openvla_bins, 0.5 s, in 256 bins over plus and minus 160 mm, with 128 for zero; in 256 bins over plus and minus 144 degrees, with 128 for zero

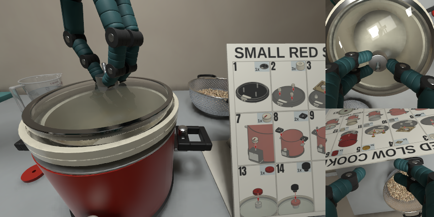R 350 -153 216, 0 87 48, -100 -2 4, 40, tips 0 -29 146, 12 28 147, -12 28 146. L -79 -50 174, 1 88 47, -88 -21 43, 18, tips 0 17 145, 12 -18 146, -12 -16 146. Base. Head -4 29. Camera 272, 0 -88 -48

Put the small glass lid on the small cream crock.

128 128 128 128 128 128 82 128 128 128 128 128 128 128 128 128 128 137 133 128 128 128 6 128 128 128 128 128 128 128 128 128 128 128 128 128 128
